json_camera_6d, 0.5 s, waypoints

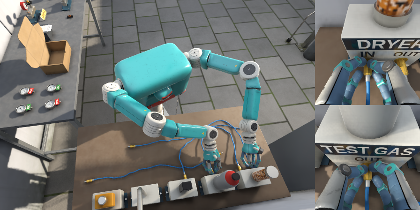R 291 350 935, 14 98 14, -77 2 63, 16, tips 0 -8 121, 12 0 123, 0 22 123, -20 0 122. L 501 321 948, 12 99 7, -65 13 -75, 16, tips 0 8 123, 12 0 125, 0 -21 123, -21 0 123. Base. Camera 1036, 0 -49 -87
{"right": {"position": [0.291, 0.350, 0.935], "rotation": [-0.618, 0.203, -0.759, -0.773, 0.021, 0.635], "gripper": 0.016, "thumb": [0.000, -0.008, 0.121], "index": [0.012, 0.000, 0.123], "middle": [0.000, 0.022, 0.123], "ring": [-0.020, 0.000, 0.122]}, "left": {"position": [0.501, 0.321, 0.948], "rotation": [0.751, -0.046, -0.658, -0.649, 0.128, -0.750], "gripper": 0.016, "thumb": [0.000, 0.008, 0.123], "index": [0.012, 0.000, 0.125], "middle": [0.000, -0.021, 0.123], "ring": [-0.021, 0.000, 0.123]}, "base": [0.000, 0.000, 0.000]}

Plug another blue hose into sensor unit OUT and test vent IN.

{"right": {"position": [0.290, 0.344, 0.936], "rotation": [-0.618, 0.202, -0.759, -0.772, 0.022, 0.635], "gripper": 0.034, "thumb": [0.000, -0.022, 0.123], "index": [0.023, 0.000, 0.123], "middle": [0.000, 0.024, 0.123], "ring": [-0.023, 0.000, 0.123]}, "left": {"position": [0.500, 0.314, 0.950], "rotation": [0.751, -0.046, -0.659, -0.650, 0.127, -0.750], "gripper": 0.035, "thumb": [0.000, 0.023, 0.123], "index": [0.023, 0.000, 0.123], "middle": [0.000, -0.025, 0.123], "ring": [-0.026, 0.000, 0.123]}, "base": [0.000, 0.000, 0.000]}
